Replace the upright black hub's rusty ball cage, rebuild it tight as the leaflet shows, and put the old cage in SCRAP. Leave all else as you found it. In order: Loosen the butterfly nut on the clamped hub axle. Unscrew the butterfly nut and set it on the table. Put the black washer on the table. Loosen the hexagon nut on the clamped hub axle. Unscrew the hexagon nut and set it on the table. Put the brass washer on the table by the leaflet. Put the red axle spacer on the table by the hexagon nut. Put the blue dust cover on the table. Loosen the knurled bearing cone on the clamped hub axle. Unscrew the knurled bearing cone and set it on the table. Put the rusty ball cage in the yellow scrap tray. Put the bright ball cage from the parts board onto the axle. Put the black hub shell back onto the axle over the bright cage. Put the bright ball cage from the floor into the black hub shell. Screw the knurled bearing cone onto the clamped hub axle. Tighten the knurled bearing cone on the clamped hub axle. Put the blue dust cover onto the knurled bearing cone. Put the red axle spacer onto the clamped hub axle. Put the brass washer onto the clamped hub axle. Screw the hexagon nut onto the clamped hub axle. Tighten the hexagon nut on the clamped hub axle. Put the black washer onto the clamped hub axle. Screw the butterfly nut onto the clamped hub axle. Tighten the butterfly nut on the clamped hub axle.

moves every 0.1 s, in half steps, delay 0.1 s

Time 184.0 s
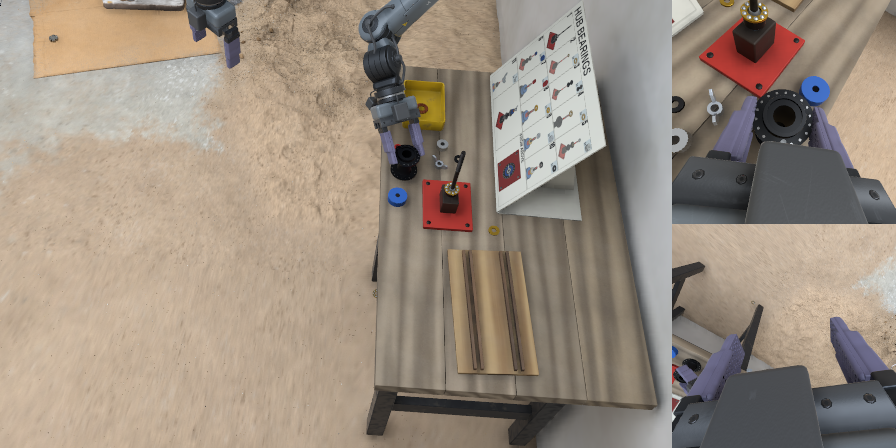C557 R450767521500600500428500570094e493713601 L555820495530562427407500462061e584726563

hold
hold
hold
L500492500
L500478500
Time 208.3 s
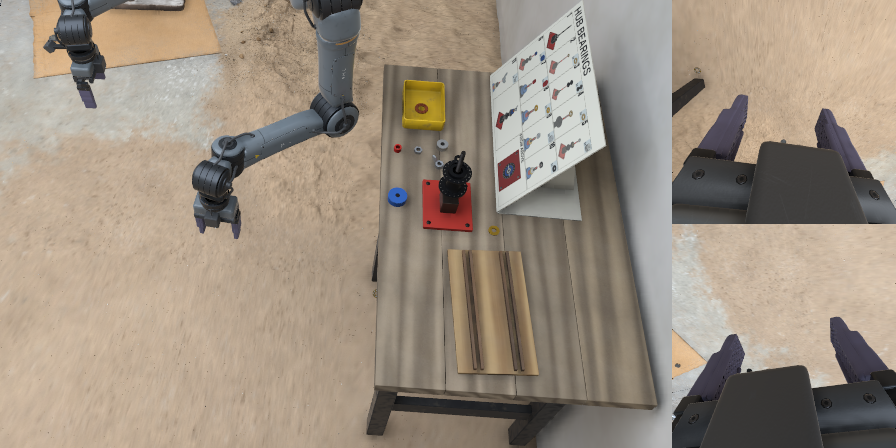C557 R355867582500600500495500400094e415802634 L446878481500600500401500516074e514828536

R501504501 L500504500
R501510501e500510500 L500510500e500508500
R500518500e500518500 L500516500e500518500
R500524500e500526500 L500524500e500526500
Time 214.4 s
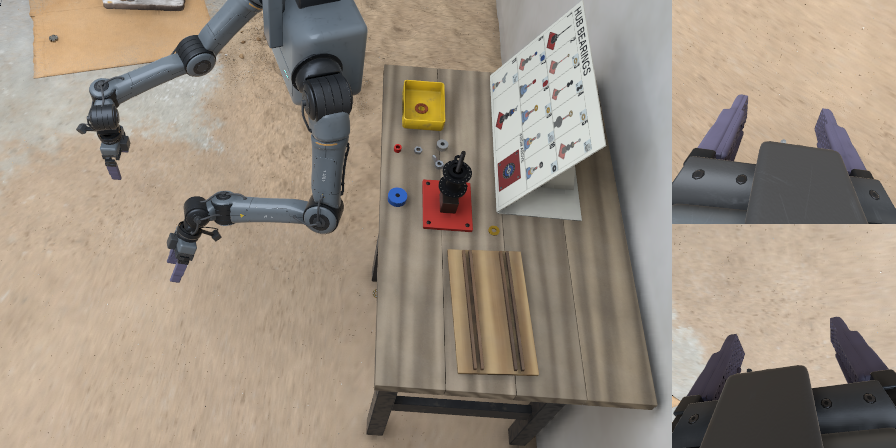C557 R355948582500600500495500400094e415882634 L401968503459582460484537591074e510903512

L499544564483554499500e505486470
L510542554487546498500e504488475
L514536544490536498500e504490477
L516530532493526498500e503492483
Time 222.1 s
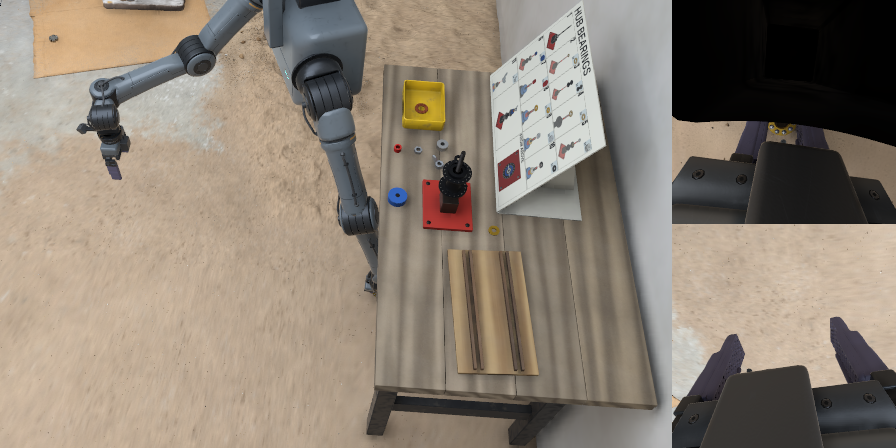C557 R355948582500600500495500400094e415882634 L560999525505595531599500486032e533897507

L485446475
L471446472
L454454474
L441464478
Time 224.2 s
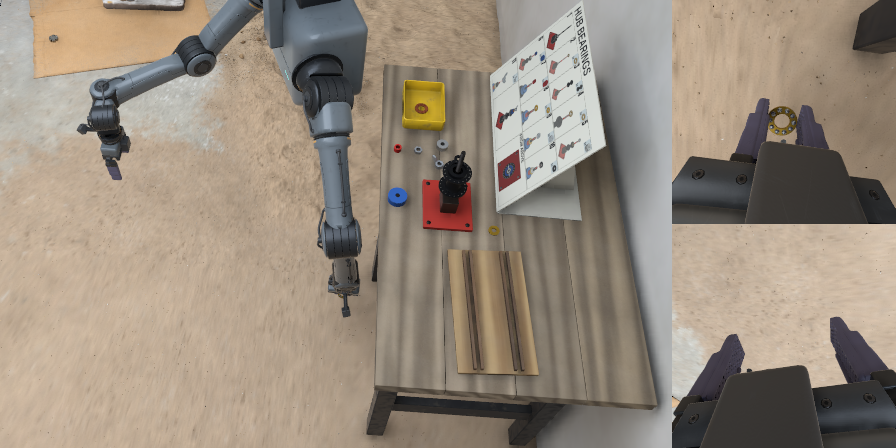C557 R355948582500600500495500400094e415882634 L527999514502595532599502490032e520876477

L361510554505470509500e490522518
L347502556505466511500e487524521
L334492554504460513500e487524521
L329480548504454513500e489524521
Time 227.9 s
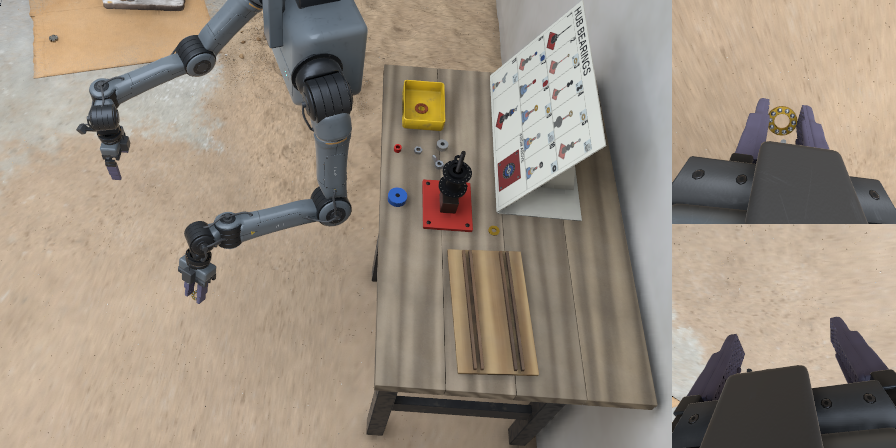C557 R355948582500600500495500400094e415882634 L427957472489594468411505546032e516907524

L581492457505454506500
L565494470504464504500
L547496480503474503500
L527496488501484501500
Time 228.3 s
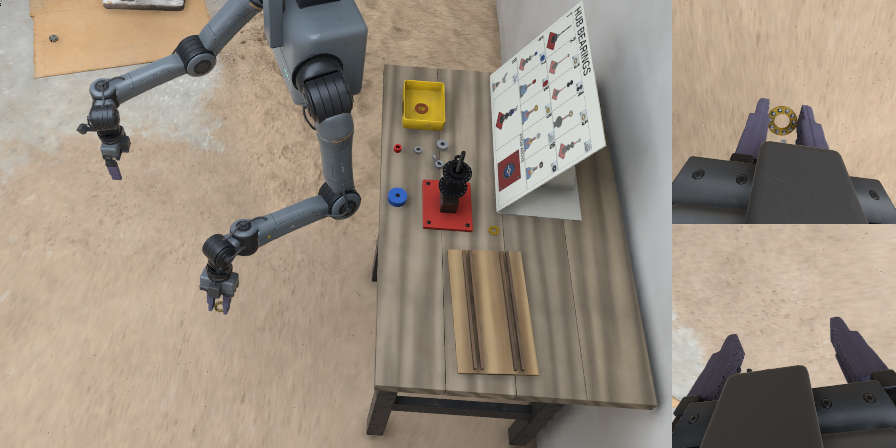C557 R355948582500600500495500400094e415882634 L441956465494595470402501520032e521907528

L511498495
L501500499
hold
hold
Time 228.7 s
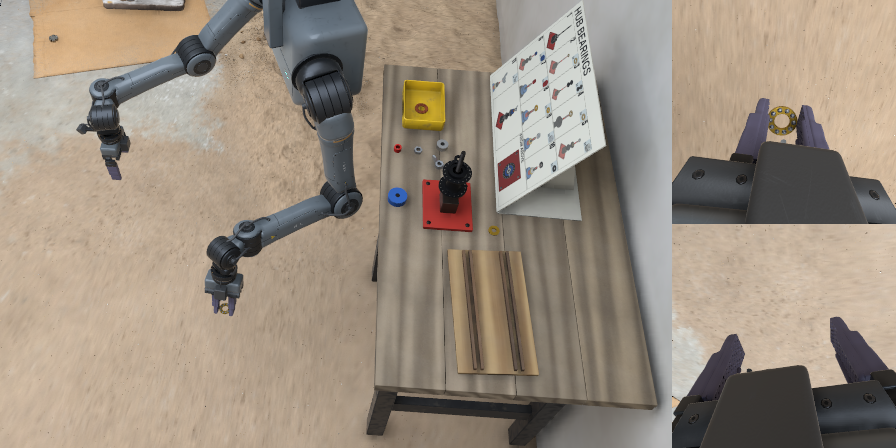C557 R355948582500600500495500400094e415882634 L443956464495595470401500516032e522907529

L487500507
L470500515
L453500520
L444500522
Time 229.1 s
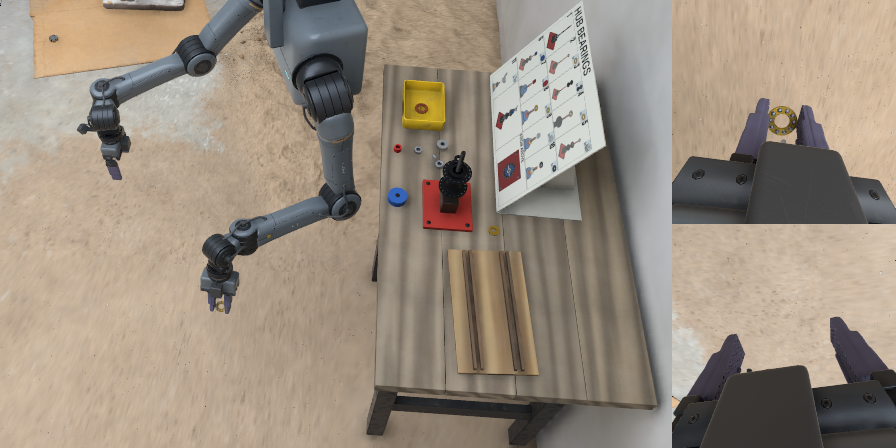C557 R355948582500600500495500400094e415882634 L439956466495595470401500516032e521907527

L450500522
L460498519
L474500513
L484500509
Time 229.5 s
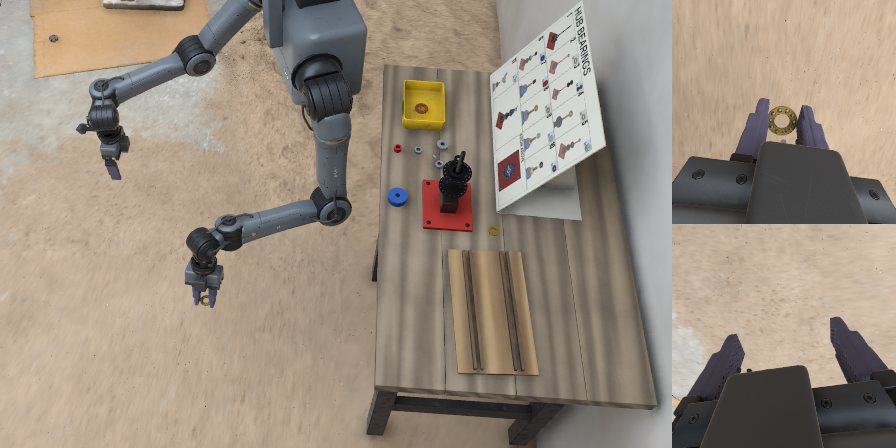C557 R355947582500600500495500400094e415882634 L429956470495595470401500516032e515906522

L493500504
hold
hold
L500500500
hold
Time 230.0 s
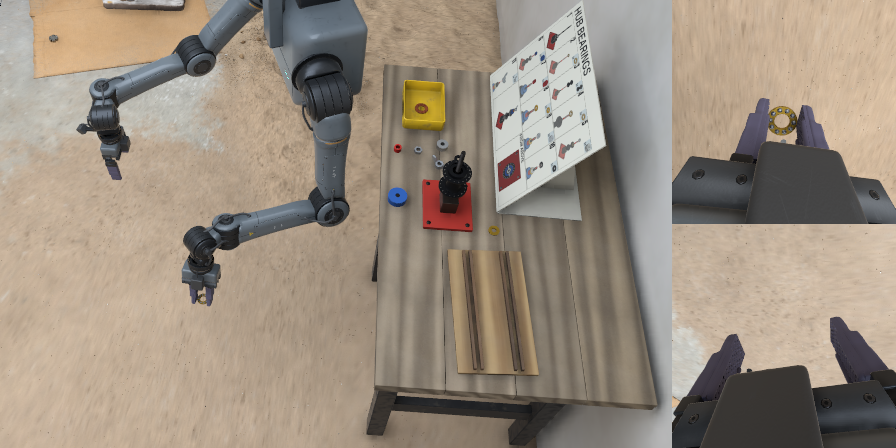C557 R355948582500600500495500400094e415882634 L428956471495595470401500516032e513906522

R500496500 L500496500
R500490500e500492500 L500490500e504490499
R500484500e500482500 L500484500e504482499
R500478500e499476501 L501478499e501476501
R500472500e500472500 L500472500e500472500
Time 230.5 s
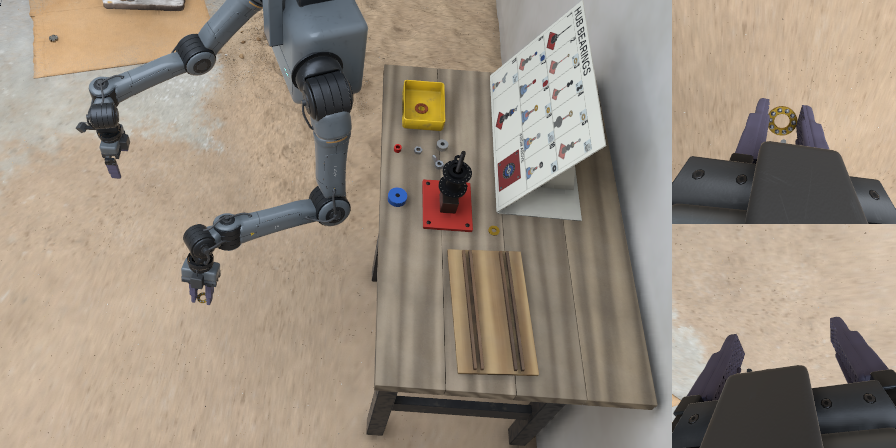C557 R355945582500600500495500400094e415880634 L428954471495595470401500516032e514904521

R499466501e500464500 L499466501e500464500
R500460500e500460500 L499460499e500460500
R500454500e501458499 L499454499e500458500
R501450499e502458496 L500448500e500458497
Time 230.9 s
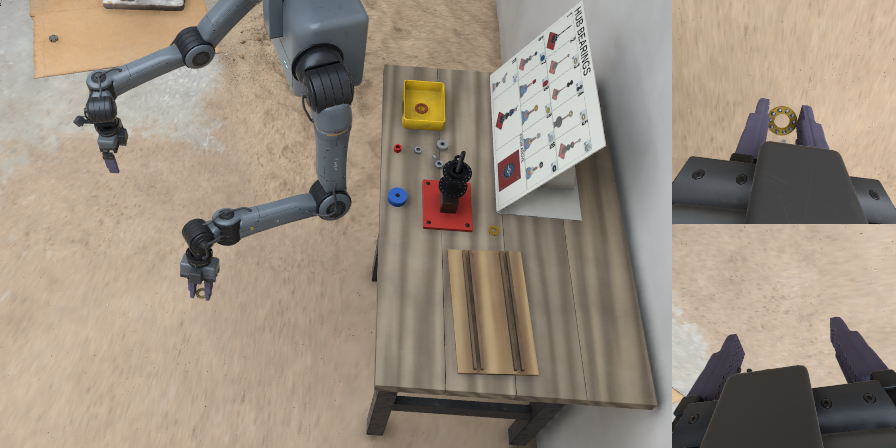C557 R355938582500600500495500400094e415873634 L427946471495595470401500516032e514897521

R500450500e502458496 L500450500e500458497
R500456500e499458499 L500458500e500458497
R500460500e500458500 L500458500e500458497
R500460500e500458500 L500458500e500458500
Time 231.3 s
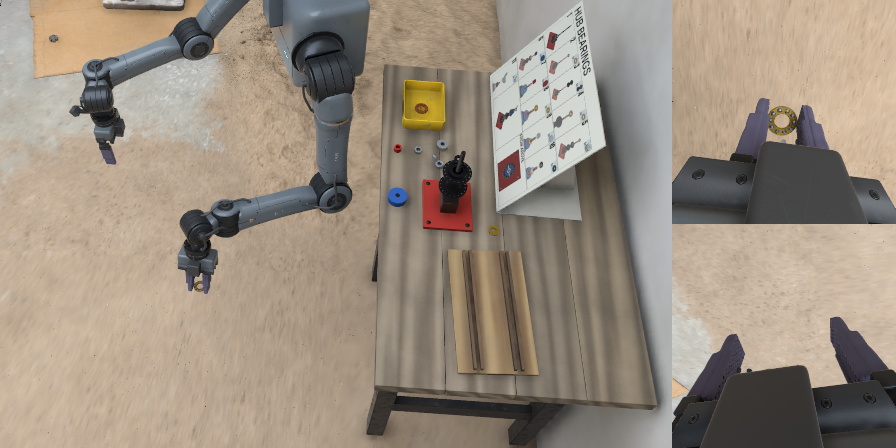C557 R355927582500600500495500400094e415864633 L428936471495595470401500516032e514888521

R500458500e500458500 L500458500e500458500
R500458500e500458500 L500460500e500458500
R500458500e500458500 L500458500e501458499
R500460500e500458500 L500460500e501458499
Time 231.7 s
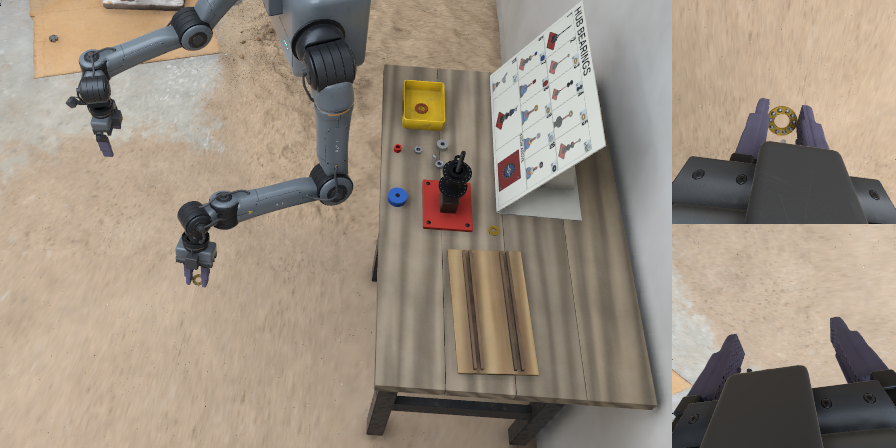C557 R355918582500600500495500400094e415854633 L427926471495595470401500516032e514878521

R500460500e500458500 L500460500e500458500
R500460500e500458500 L500460500e500458500
R500458500e500458500 L500458500e500458500
R500458500e500458500 L500458500e500458500
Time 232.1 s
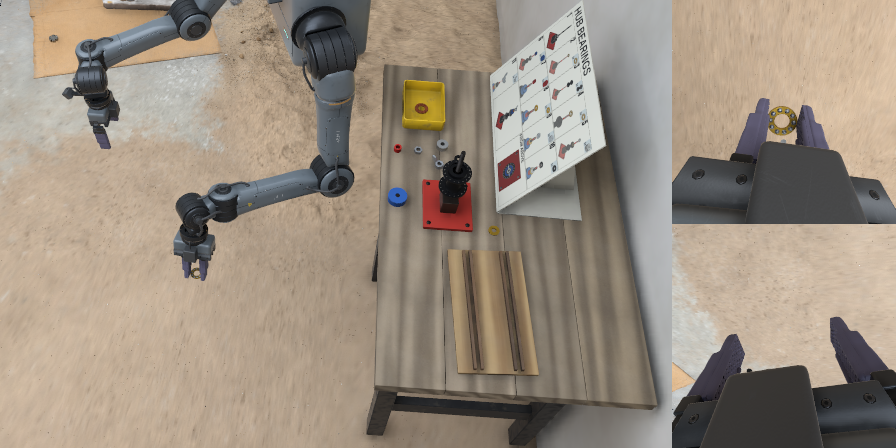C557 R355909582500600500495500400094e415845633 L427917471495595470401500516032e514869521

R500456500e500458500 L500456500e501458499
R500458500e500458500 L500458500e500458497
R500460500e500458500 L500460500e500458500
R500458500e500458500 L499458501e500458500
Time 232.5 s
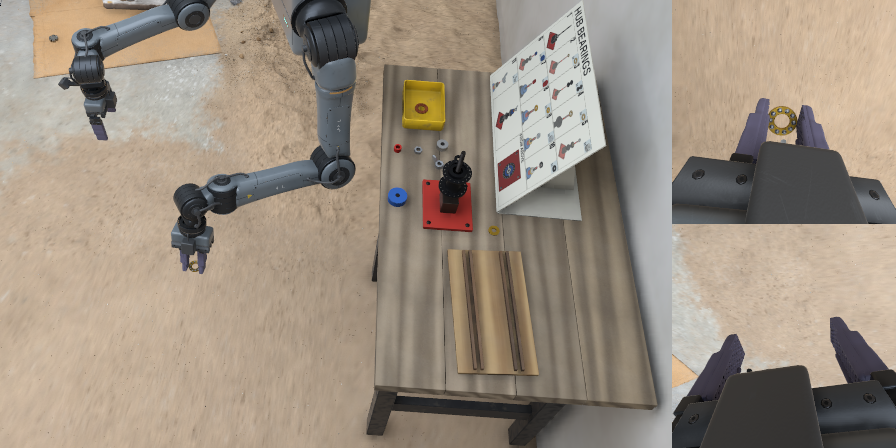C557 R355899582500600500495500400094e415836633 L428908471495595470401500516032e514860521

R500458500e500458500 L500458500e501458499
R500460500e500458500 L501460499e500458500
R500458500e500458500 L501460499e500458500
R501460501e500458500 L499460501e499458499
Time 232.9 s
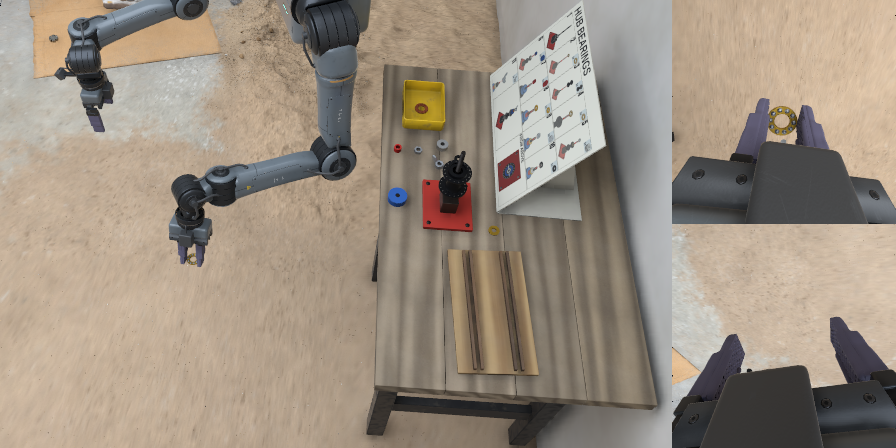C557 R355889582500600500495500400094e415824633 L428898471495595470401500516032e514848521

R500458500e500458500 L499458501e500458497
R500460500e500458500 L500458500e501458499
R500458500e500458500 L501458499e500458500
R500458500e500458500 L501458499e500458500
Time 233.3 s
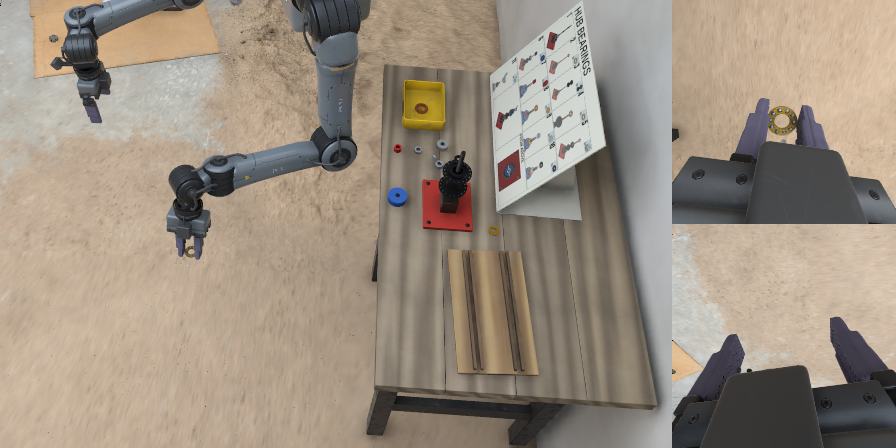C557 R355880582500600500495500400094e415815633 L427888471495595470401500516032e514839521

R500458500e500458500 L499458501e500458500
R500458500e500458500 L500458500e500458497
R500456500e500458500 L500456500e500458497
R500458500e500458500 L500458500e500458500
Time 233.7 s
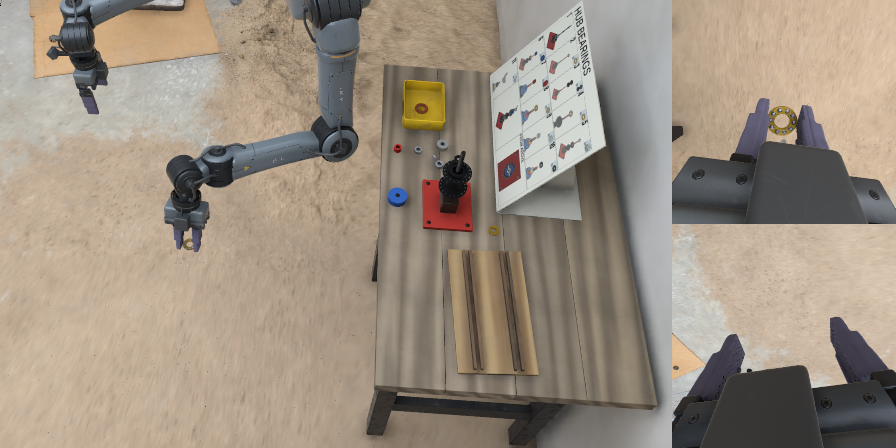C557 R355871582500600500495500400094e415806633 L428879471495595470401500516032e514830521

R500460500e500458500 L500460500e501458499
R500460500e500458500 L500460500e500458500
R500460500e500458500 L500458500e500458500
R500458500e500458500 L500456500e500458500
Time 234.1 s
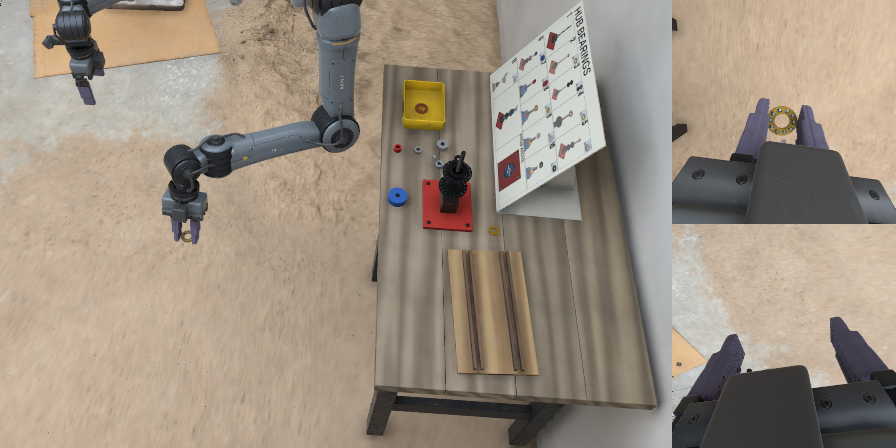C557 R355863582500600500495500400094e415799633 L427871471495595470401500516032e514823521

R500458500e500458500 L500458500e500458500
R500460500e500458500 L500460500e500458500
R500464500e500460503 L500464500e500458500
R500468500e498460504 L500470500e500458500
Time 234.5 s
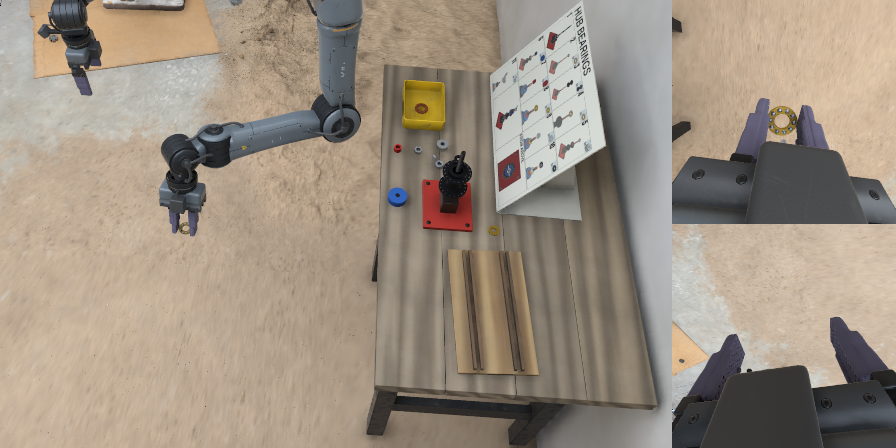C557 R355854582500600500495500400094e415790633 L427862471495595470401500516032e514814521

R500476500e498468504 L500476500e500468500
R500482500e499480501 L500482500e500480500
R500488500e500490500 L501490501e500490500
R500494500 L501494501e500496500
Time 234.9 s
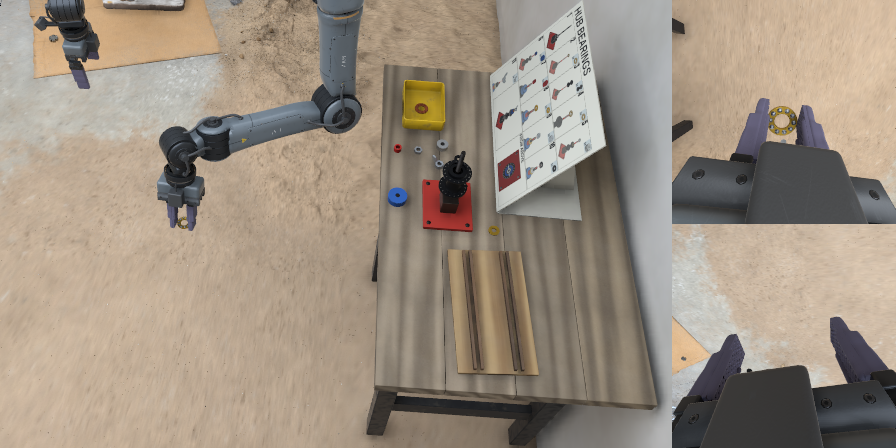C557 R355848582500600500495500400094e415783634 L427856471495595470401500516032e514807521

hold
hold
hold
R500496500
R500492500e500492500 L500492500e500492500
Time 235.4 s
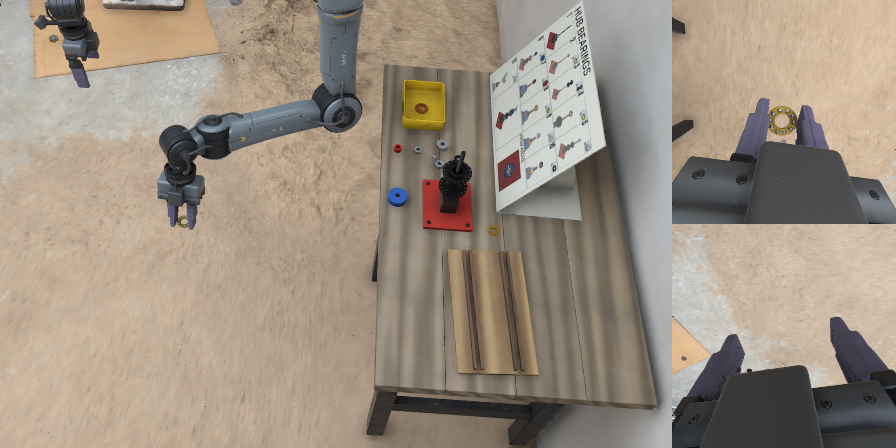C557 R355848582500600500495500400094e415782634 L428856471495595470401500516032e514806522

R500484500e500484500 L500484500e500484500
R500476500e500476500 L499476499e500476500
R500470500e500470500 L499470499e499470499
R500464500e500462500 L500462500e500462500
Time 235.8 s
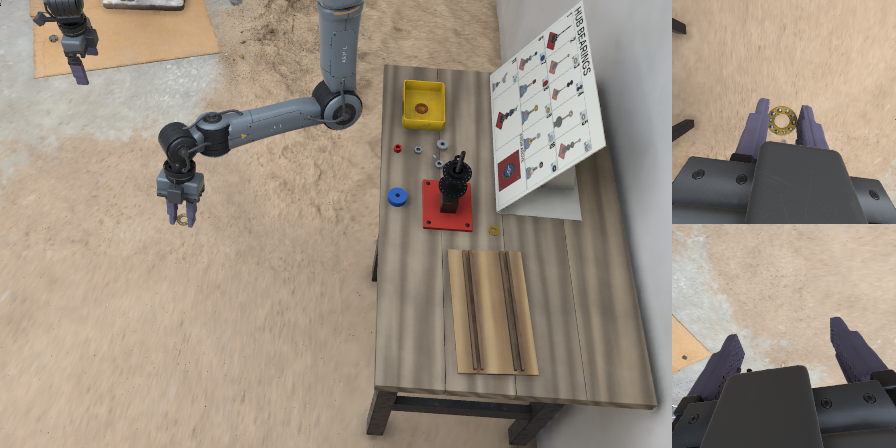C557 R355844582500600500495500400094e415779634 L427853471495595470401500516032e514803521

R500456500e499458499 L501456501e500458500
R500450500e500456497 L500450500e500458497
R500450500e502458496 L500450500e500458497
R500454500e500458497 L500452497e500458497
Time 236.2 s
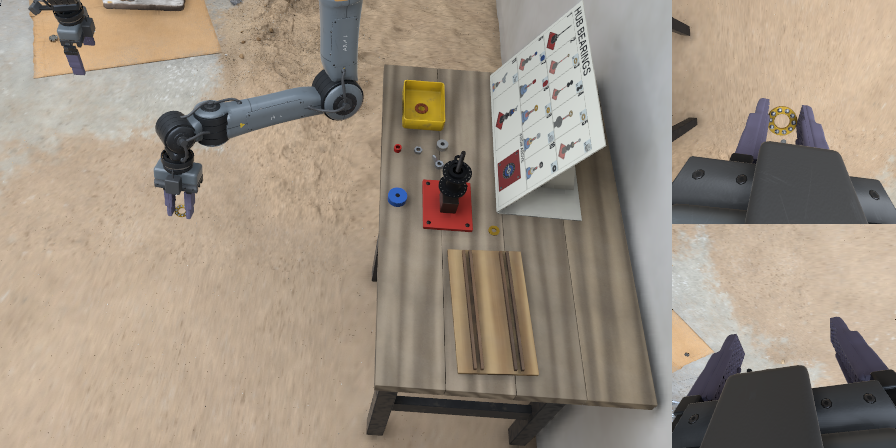C557 R355835582500600500495500400094e415771634 L427843471495595470401500516032e514794521

R500458500e499458499 L500458500e500460500
R500460500e500460500 L500460500e501460499
R500458500e501460499 L500460500e500460500
R500462500e500460500 L500462500e500460500
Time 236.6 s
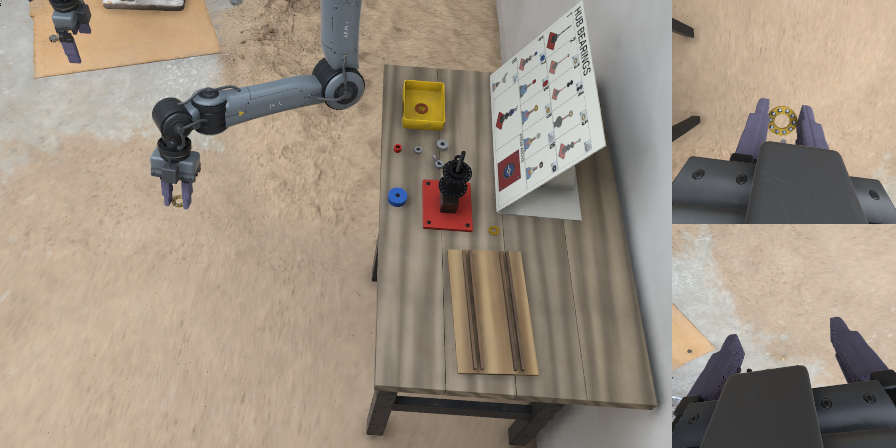C557 R355824582500600500495500400094e415759633 L427832471495595470401500516032e514783521

R500460500e500460500 L499460501e499460499
R500460500e500460500 L500460500e500460497
R500462500e500460500 L500462500e500460500
R500460500e500460500 L501460499e501460499
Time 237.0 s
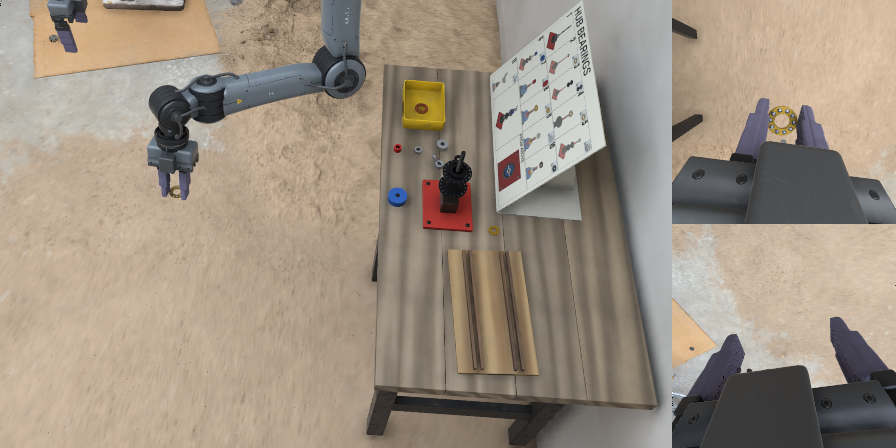C557 R355815582500600500495500400094e415750633 L427823471495595470401500516032e514774521

R500460500e500460500 L500458500e501460499
R500460500e500460500 L500460500e500460500
R500462500e500460500 L500462500e500460500
R500462500e500460500 L500462500e500460500
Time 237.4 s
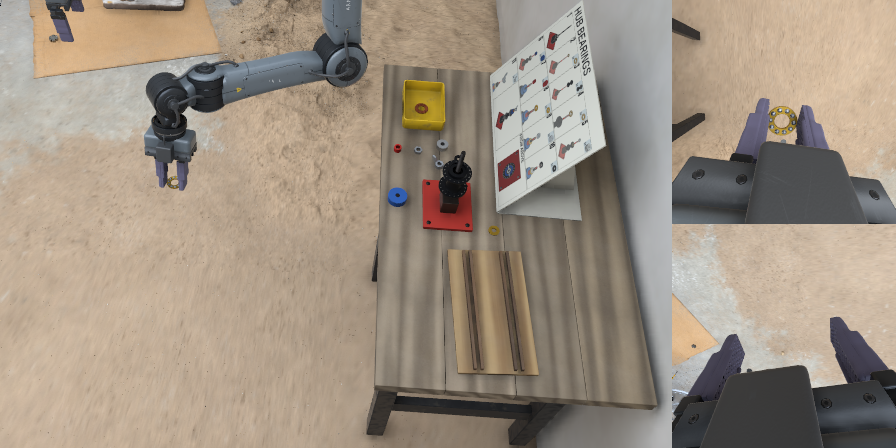C557 R355807582500600500495500400094e415744633 L427816471495595470401500516032e514768521

R500458500e500460500 L500458500e500460497
R500458500e500460500 L500458500e500460500
R500460500e500460500 L500462500e500460500
R500460500e500460500 L501460499e501460499
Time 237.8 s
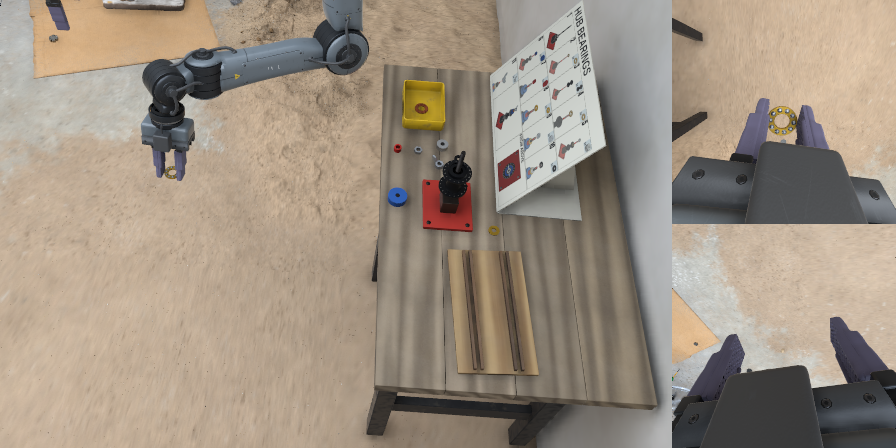C557 R355798582500600500495500400094e415735633 L427807471495595470401500516032e514759521

R500462500e500460500 L500460500e500460500
R500462500e500460500 L500460500e500460500
R500460500e500460500 L499460501e500460500
R500460500e500460500 L499460501e501460499
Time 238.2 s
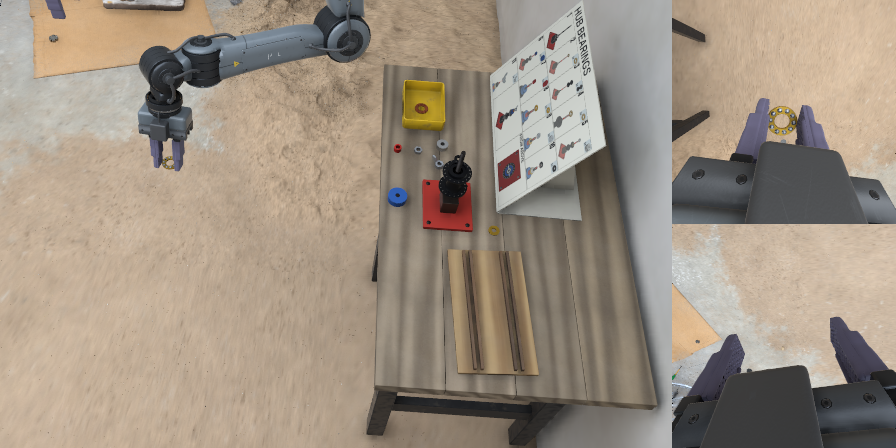C557 R355789582500600500495500400094e415724633 L427797471495595470401500516032e514748521

R500462500e500460500 L501462499e500460500
R500460500e500460500 L501462499e500460500
R500458500e500458500 L500458503e499458499
R500458500e500458500 L500456500e500458497
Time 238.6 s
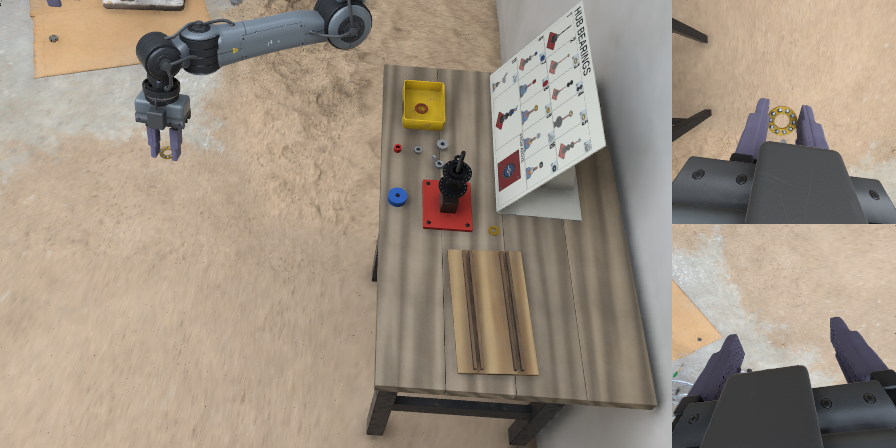C557 R355781582500600500495500400094e415717633 L428790471495595470401500516032e514741521

R500458500e500458500 L500458500e501458499
R500460500e500458500 L501462499e501458499
R500464500e500458503 L500464500e500458500
R500472500e500462506 L500472500e499460501
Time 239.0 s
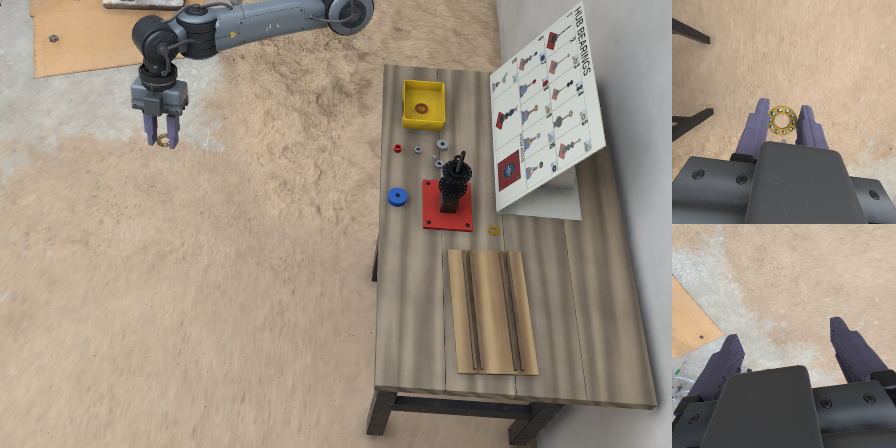C557 R355771582500600500495500400094e415706634 L428779471495595470401500516032e514730521

R500480500e498472504 L500480500e499472501
R500488500e499486501 L500486500e500486500
R500494500 Le501496499
hold
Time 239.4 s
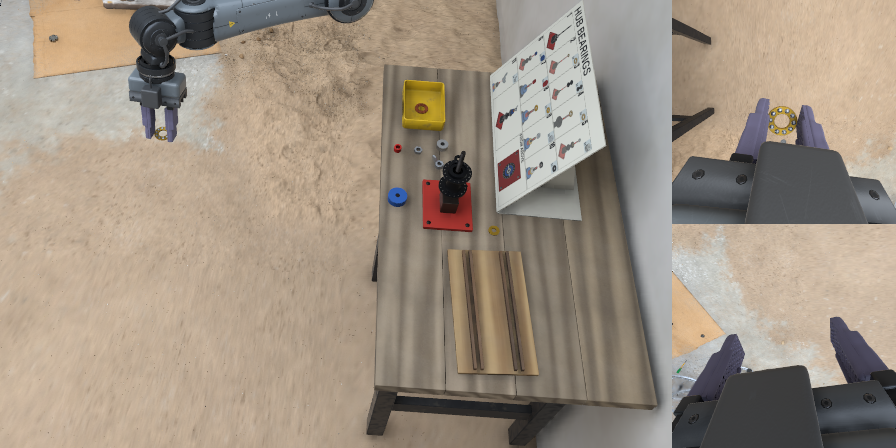C557 R355767582500600500495500400094e415702634 L427775471495595470401500516032e514726521

hold
R500498500
hold
hold
B494503506
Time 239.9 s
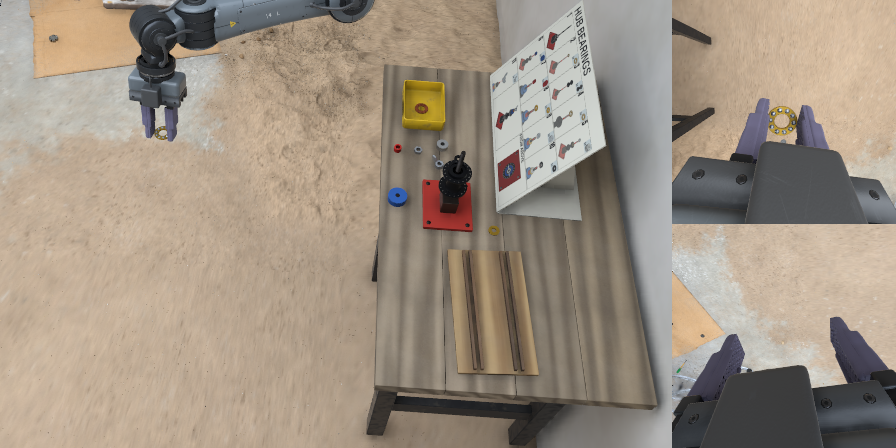C557 R355767582500600500495500400094e415702634 L428775471495595470401500516032e514726522

B485508517
B473514530
B463519541
B455522550
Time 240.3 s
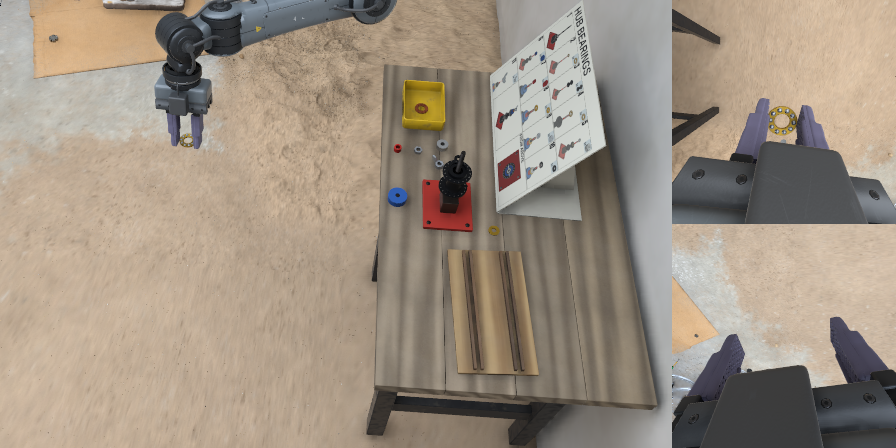C557 R365767571500600500502500400094e420702629 L445775465497595470400500509032e525726521

B449525557
B445527561
B443528563
B443527562
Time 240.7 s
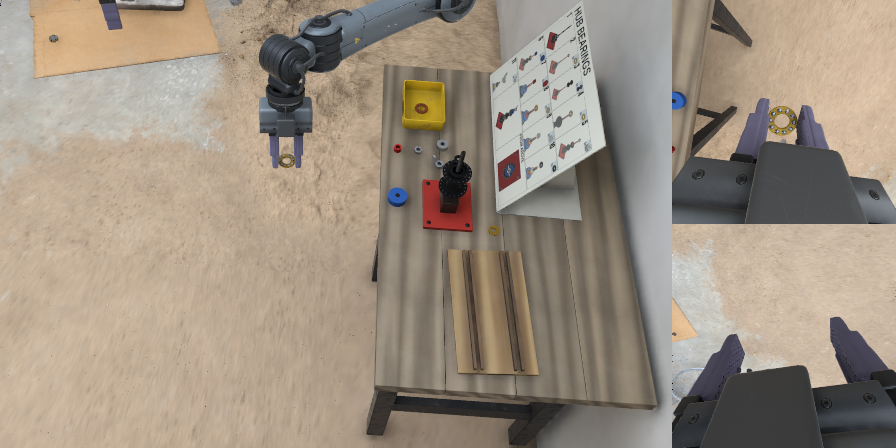C557 R399767545500600500519500402094e441702613 L496775455503595470400500492032e563726524

B446525559
B452523554
B459520546
B468516536
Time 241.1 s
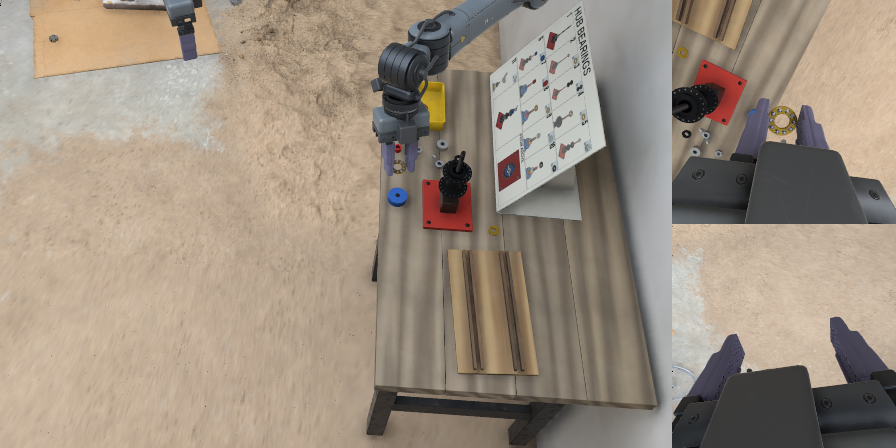C557 R437767527500600500536500407094e467702600 L548775455508595470403500475032e602726535

B478511525
B490506512
hold
hold
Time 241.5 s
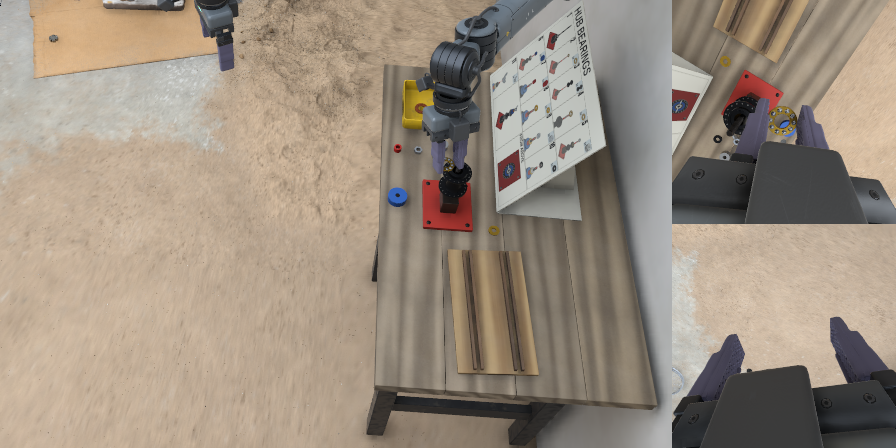C557 R451767522500600500542500409094e479702595 L566775457510595471405500469032e619726542

hold
hold
hold
hold
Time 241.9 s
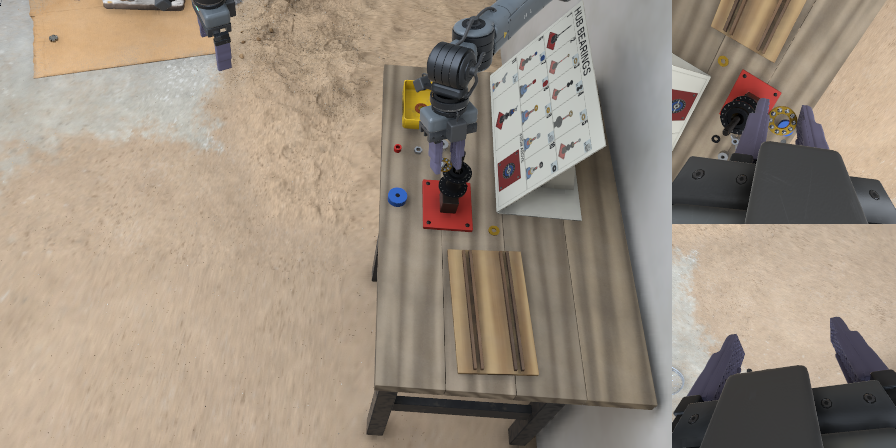C557 R450767522500600500542500409094e479702595 L565775457510595471405500469032e619726541

L514500515
L530502532
L542506548
L548508554
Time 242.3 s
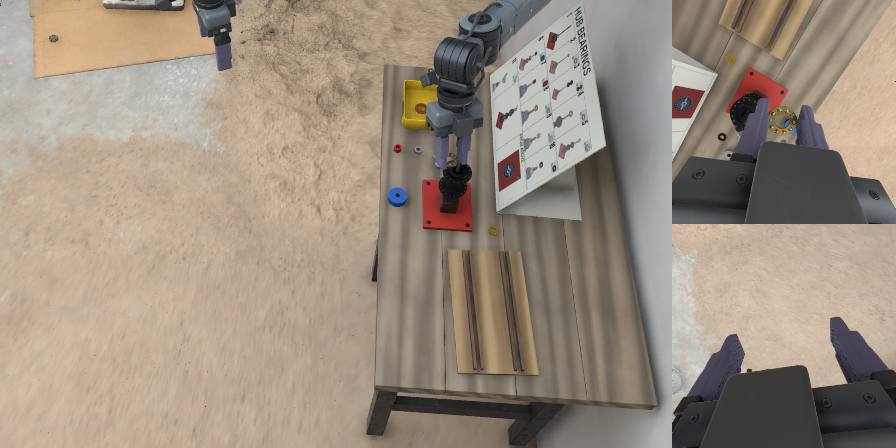C557 R450767522500600500542500409094e479702595 L570776461510595471405500469032e622726545

L542514548
L531518536
L519518520
L510516510
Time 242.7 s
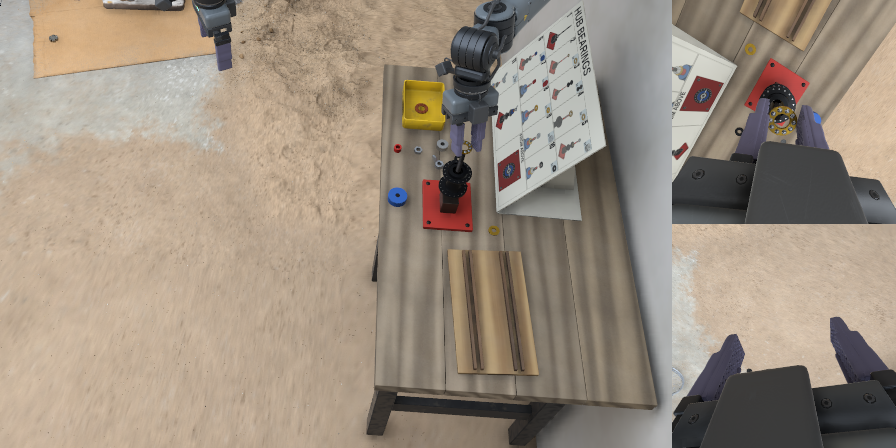C557 R450767522500600500542500409094e479702595 L578779471510595471405500469032e630725555

L503510503
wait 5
L499500499
hold
hold
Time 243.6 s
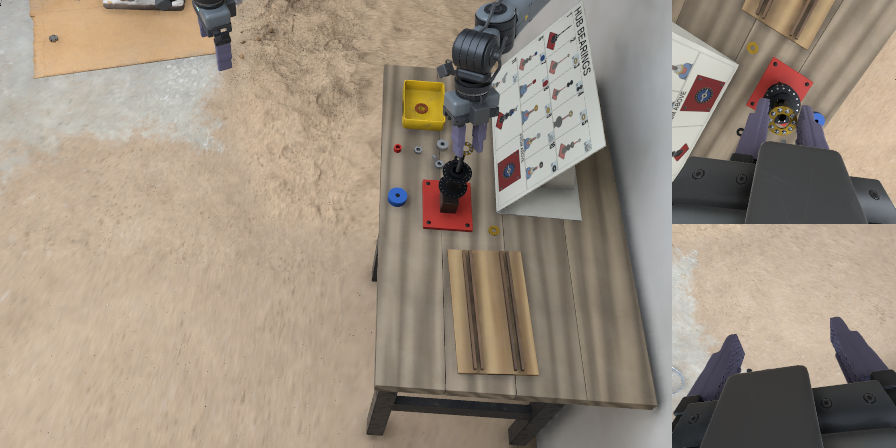C557 R450767522500600500542500409094e479702595 L578781471510595471405500469032e631725556

hold
L500506500
L499516501
L499526501
L500532500
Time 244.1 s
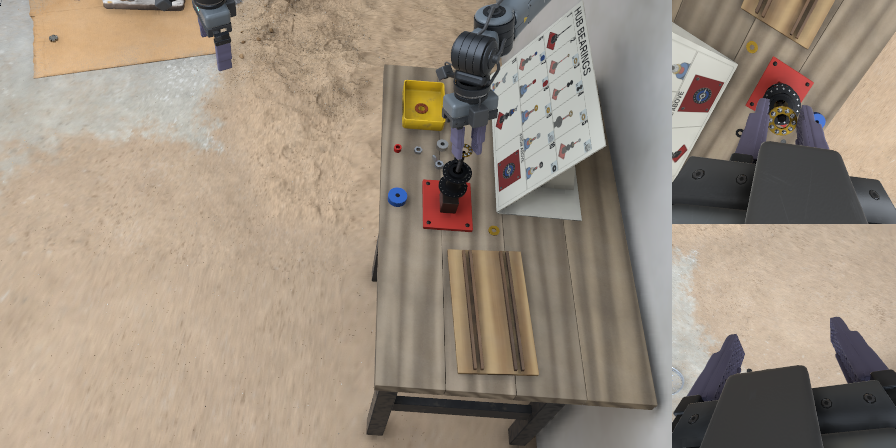C557 R450767522500600500542500409094e479702595 L578783471510595471405500469032e631725556

L500542500
L500552500
L499544501
L499532501
